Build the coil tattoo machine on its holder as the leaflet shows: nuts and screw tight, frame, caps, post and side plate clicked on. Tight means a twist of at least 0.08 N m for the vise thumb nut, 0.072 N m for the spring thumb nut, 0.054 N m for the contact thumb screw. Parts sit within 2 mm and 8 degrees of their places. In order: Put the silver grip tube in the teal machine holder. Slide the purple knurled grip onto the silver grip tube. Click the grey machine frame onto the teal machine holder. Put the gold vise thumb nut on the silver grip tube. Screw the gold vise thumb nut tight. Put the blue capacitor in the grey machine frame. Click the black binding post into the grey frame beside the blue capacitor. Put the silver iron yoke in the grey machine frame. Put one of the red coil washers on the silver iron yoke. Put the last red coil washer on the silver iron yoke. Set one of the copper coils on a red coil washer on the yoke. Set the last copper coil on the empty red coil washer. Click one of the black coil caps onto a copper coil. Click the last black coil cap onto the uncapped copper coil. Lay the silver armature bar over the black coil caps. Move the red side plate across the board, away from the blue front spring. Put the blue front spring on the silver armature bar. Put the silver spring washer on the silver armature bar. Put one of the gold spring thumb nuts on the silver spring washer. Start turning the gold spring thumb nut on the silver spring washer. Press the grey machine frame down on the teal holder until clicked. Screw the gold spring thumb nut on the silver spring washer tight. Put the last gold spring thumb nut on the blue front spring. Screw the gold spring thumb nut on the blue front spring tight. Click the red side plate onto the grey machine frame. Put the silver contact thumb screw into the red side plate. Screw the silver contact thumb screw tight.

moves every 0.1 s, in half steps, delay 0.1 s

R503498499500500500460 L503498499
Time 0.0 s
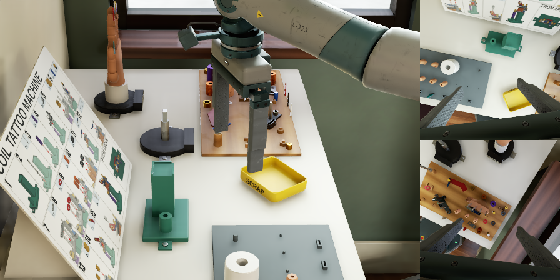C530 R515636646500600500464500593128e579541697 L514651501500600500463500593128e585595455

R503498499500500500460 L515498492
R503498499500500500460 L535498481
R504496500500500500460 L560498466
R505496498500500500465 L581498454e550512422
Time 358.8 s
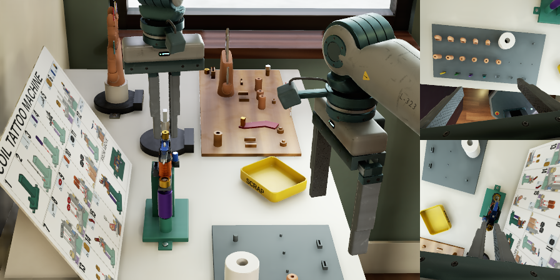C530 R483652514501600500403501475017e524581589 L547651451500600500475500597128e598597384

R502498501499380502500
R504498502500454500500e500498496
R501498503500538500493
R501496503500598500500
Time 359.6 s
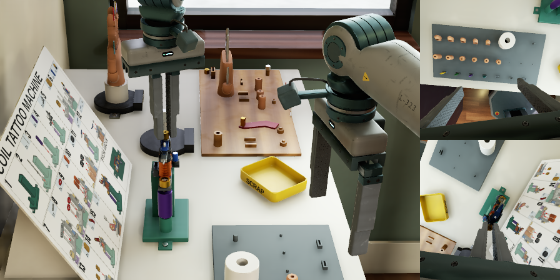C530 R483652514500600500404500473012e524581590 L547651451500600500475500597128e598597384

R502496501500624500500
R502496501500624500500e501502494
R502496501500618500500
R502496501500582500500
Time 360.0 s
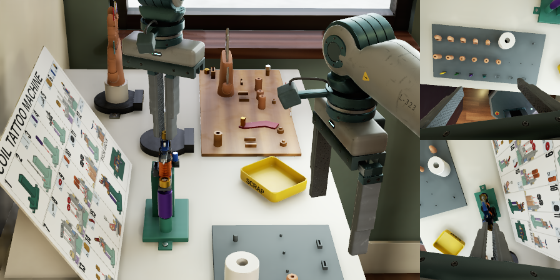C530 R483652514500600500412500548012e524582590 L547650451500600500475500597128e598597384

hold
R502496501500512500500
hold
hold
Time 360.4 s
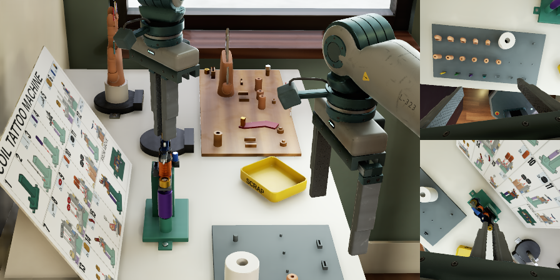C530 R483652514500600500435500576012e524582589 L547651451500600500475500597128e598597384

R502496501499458502505
R502496501499414502500
R504496502500384500500e500494496
R503500504500378500500
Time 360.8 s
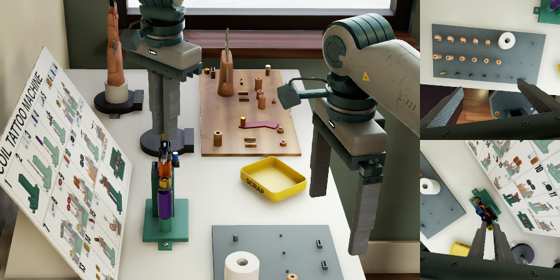C530 R483652514500600500420500560017e524582590 L547651451500600500475500597128e598597384

R501500503500376500500
R502500501500376500500
R502498501500376500500e500496491
R504498502500376500500
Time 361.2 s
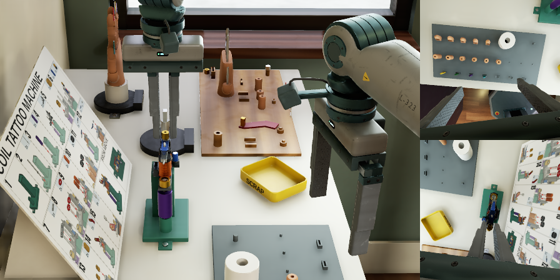C530 R483652514500600500401500488017e524581590 L547651451500600500475500597128e598597384

R504498502500376500500
R504498502500390500500
R502498501500464500500
R501498503499550502493e500502496
